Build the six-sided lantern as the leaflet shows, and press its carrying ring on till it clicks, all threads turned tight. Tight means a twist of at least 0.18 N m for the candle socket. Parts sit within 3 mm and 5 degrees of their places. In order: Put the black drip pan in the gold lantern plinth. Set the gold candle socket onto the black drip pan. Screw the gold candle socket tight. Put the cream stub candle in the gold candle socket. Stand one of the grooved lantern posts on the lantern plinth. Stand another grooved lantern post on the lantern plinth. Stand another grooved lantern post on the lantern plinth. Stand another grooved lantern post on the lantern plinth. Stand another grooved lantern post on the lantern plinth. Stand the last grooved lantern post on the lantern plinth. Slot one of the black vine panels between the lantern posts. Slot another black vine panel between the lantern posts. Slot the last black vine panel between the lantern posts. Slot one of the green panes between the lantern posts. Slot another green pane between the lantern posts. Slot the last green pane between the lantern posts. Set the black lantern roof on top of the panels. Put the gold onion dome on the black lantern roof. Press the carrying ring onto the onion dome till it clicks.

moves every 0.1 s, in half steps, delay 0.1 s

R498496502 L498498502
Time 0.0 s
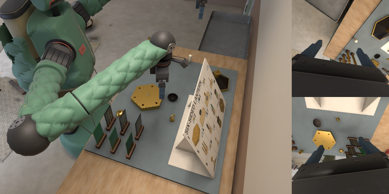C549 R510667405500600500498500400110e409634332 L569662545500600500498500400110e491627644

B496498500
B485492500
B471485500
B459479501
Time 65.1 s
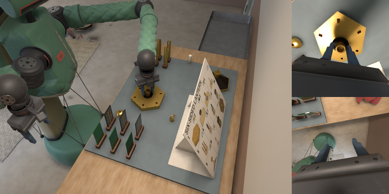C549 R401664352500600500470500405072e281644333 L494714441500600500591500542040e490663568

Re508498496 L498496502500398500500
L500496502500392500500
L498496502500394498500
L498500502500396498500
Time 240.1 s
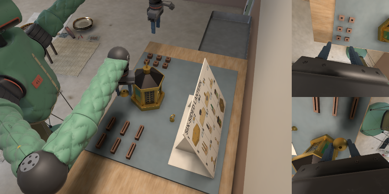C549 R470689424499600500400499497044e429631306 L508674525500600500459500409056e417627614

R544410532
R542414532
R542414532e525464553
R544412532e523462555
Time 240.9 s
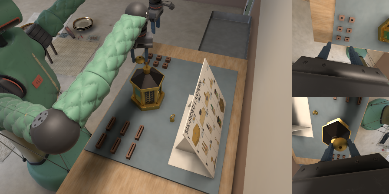C549 R490654439500600500400500497044e437615326 L507674525500600500459500409056e417627614

R525524515
R508534504
R498522498
hold
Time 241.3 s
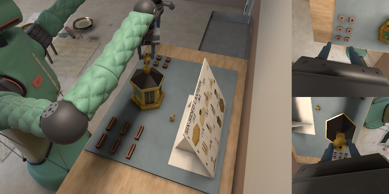C549 R495659442500600500400500497044e440618328 L508674525500600500459500409056e417627614

R496496498
hold
hold
R498504498
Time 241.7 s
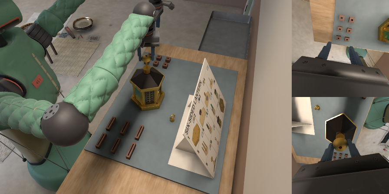C549 R494659442500600500400500497044e440618329 L507674525500600500459500409056e417627614

R496510498
R496510498
R496508498
R498506498
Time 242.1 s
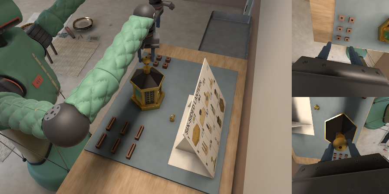C549 R494662442500600500400500497044e440619328 L507674525500600500459500409056e417627614

R498506498
hold
hold
hold
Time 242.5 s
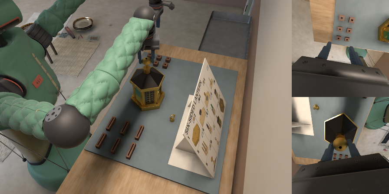C549 R494663442500600500400500497044e440620328 L507674525500600500459500409056e417627614

hold
hold
R496498498
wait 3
R496506498
R496514498
R498520498
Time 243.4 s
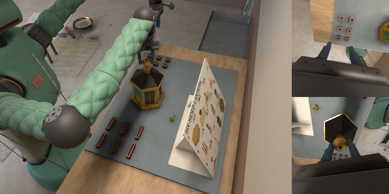C549 R494665442500600500400500497044e440620327 L507674525500600500459500409056e417627614

R498520498
R496520498
R496516498
R498508498
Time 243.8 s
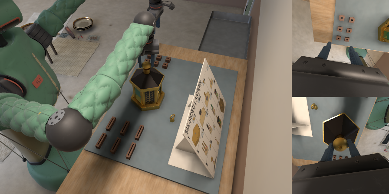C549 R494670442500600500400500497044e441623327 L507674525500600500459500409056e417627614

hold
hold
R496498498500500500520
hold
R498498498
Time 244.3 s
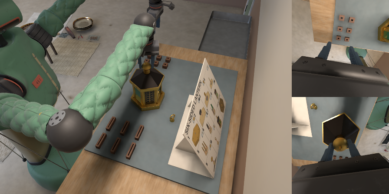C549 R494670442500600500400500497046e441623327 L507674525500600500459500409056e417627614

hold
hold
hold
R498478498e501490510
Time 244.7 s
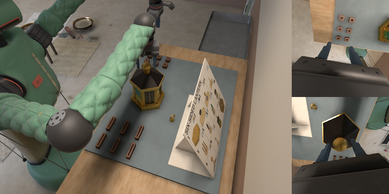C549 R494670442500600500400500497064e441623327 L507674525500600500459500409056e417627614

R498454498
R498426498
R502416492500504500496
R517438471500514500500
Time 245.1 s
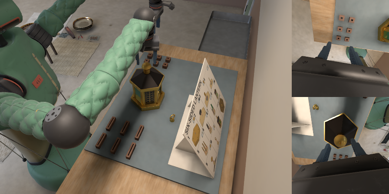C549 R494660442500600500400500497064e439617328 L507674525500600500459500409056e417627614

R535478450500524500494
R545524438500530500500
R545554440500530498497e501528478
R543568442500528498500e503534478
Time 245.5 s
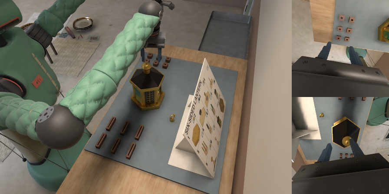C549 R502658432500600500401500515054e437619323 L507674525500600500459500409056e417627614

R541568444500528498497e505538480
R541568444500528500500e507540482
R541568442500528500497
R541566444500528500500
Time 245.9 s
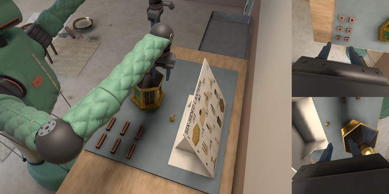C549 R512674420500600500407500536048e436626317 L507674525500600500459500409056e417627614

R541570444500528500497
R537574450500524498500
R530576457500520498500e510538495
R520578469500516500500
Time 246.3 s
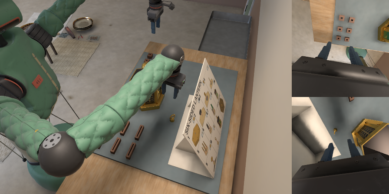C549 R521690409500600500415500553045e436634313 L508674525500600500459500409056e417627614

R513576481500510500500
R504564490500504498500
R500544494
R498522498
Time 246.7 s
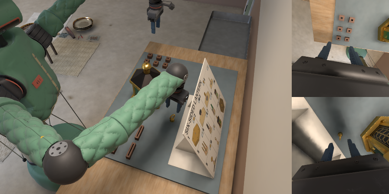C549 R524706405500600500419500559045e438641312 L508674525500600500459500409056e417627614

R498504500
hold
hold
R498516500500498500500
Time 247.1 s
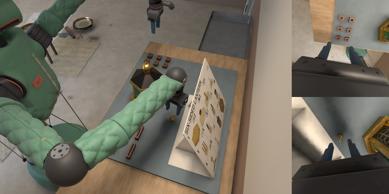C549 R524708405500600500419500559045e438641312 L507674525500600500459500409056e417627614

R498536500
R498548500500498500500e517524513
R498548500500498500500
R498540500
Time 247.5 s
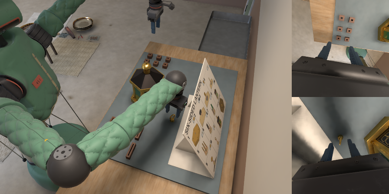C549 R524716405500600500418500557045e439645312 L508674525500600500459500409056e417627614

R498534498
R498520498500500500500
R498506498
hold
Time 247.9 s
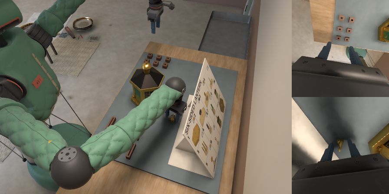C549 R524722405500600500418500557045e440647312 L507674525500600500459500409056e417627614

R498496500500500500460
R498496500500500500460
R498496498500500500460
R498498498500500500476
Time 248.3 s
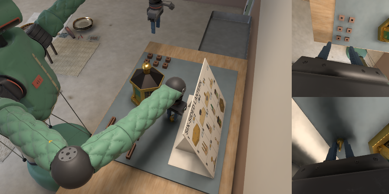C549 R524722405500600500418500557005e440647312 L507674525500600500459500409056e417627614

hold
hold
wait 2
R498476498
R496448500
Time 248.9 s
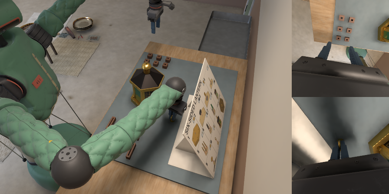C549 R524722405500600499418500557005e440647312 L507674525500600500459500409056e417627614

R494418504e499470510
R490402507500498500500e499462514
R483390517500496500500e501458518
R477398527500494500500e503462520
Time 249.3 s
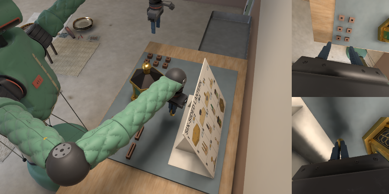C549 R523704407500600500417500556005e437638313 L507674525500600500459500409056e417627614

R468402538500492500500
R462404544500492500500
R460408546500492500500
R458410546500492502500e506462532
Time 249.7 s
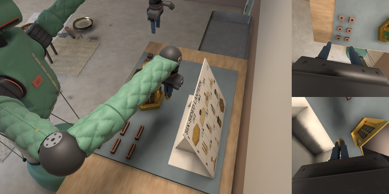C549 R516684415500600500414501552005e437628316 L507674525500600500459500409056e417627614

R458410548500490502500e506458536
R458408548500490500500
R458410548500490500500
R458408548500490500500
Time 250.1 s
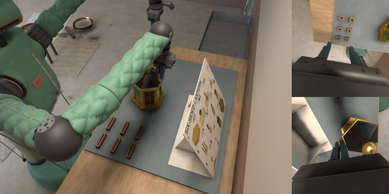C549 R507664426500600499411500545005e436618323 L507674525500600500459500409056e417627614

R460412546500492500500
R458416548500492500500e504460542
R458450546500490500500
R462486542500490500500
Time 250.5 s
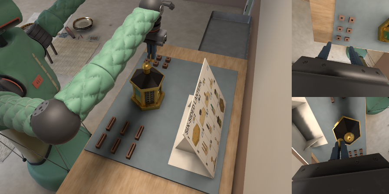C549 R498647437500600499408501539005e435610329 L507674525500600500459500409056e417627614

R475520527
R490536509
R498526498
R498506496
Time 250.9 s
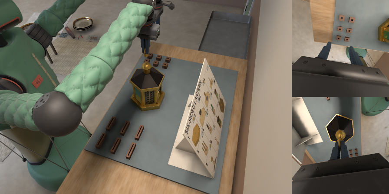C549 R494652442500600499407500536005e437612330 L508674525500600500459500409056e417627614

hold
hold
R498514500
R498532500502500500500
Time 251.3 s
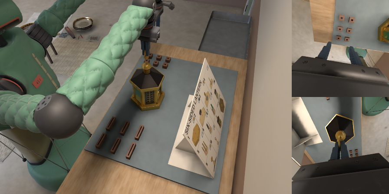C549 R494652442500600499407500536005e437612330 L507674525500600500459500409056e417627614

R498532498
R498520498e510512504
R496512498
R496510500
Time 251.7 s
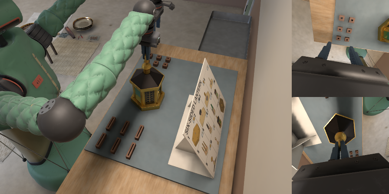C549 R494658442500600500407500536005e438614329 L508674525500600500459500409056e417627614

R496510498
R498510498
R498506498
hold
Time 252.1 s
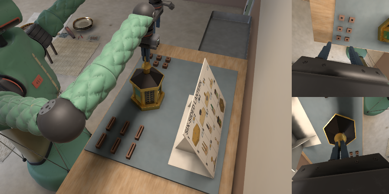C549 R494661442500600500407500536005e438615329 L507674525500600500459500409056e417627614

hold
R498506498
R498510498
R498516498
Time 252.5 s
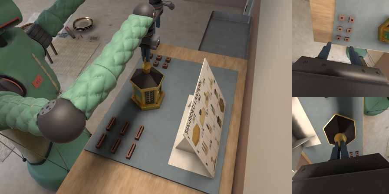C549 R494661442500600499407500536005e438615329 L507674525500600500459500409056e417627614

R498522498
R498524500
R498530498
hold
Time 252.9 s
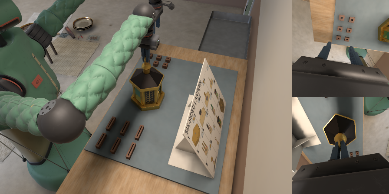C549 R494661442500600499407500536005e439616329 L507674525500600500459500409056e417627614

R498530498
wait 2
R498524498
R498516498
R498510498
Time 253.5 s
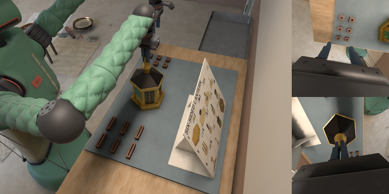C549 R494661442500600499407500536005e439616329 L507674525500600500459500409056e418627614

R498502498
R496496498
R496490498
hold
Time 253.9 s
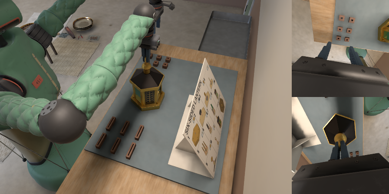C549 R494661442500600499407500536005e439616329 L508674525500600500459500409056e417627614

hold
hold
hold
hold
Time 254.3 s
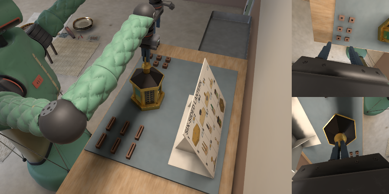C549 R494661442500600500407500536005e438615329 L507674525500600500459500409056e417627614

R498498498
R498502496
hold
hold
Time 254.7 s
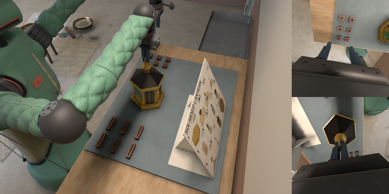C549 R494661442500600499407500536005e438616329 L507674525500600500459500409056e417627614

hold
R498498498500500500527
hold
hold
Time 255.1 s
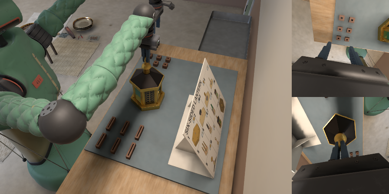C549 R494661442500600499407500536015e439616329 L507674525500600500459500409056e417627614

hold
hold
hold
R498476498e503494510
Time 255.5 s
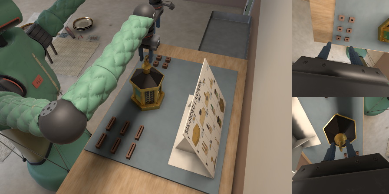C549 R494661442500600499407500536032e438616329 L507674525500600500459500409056e417627614

R498450498e499482514
R494420496e495474516
R489406489e491472514
R477404471e480474497
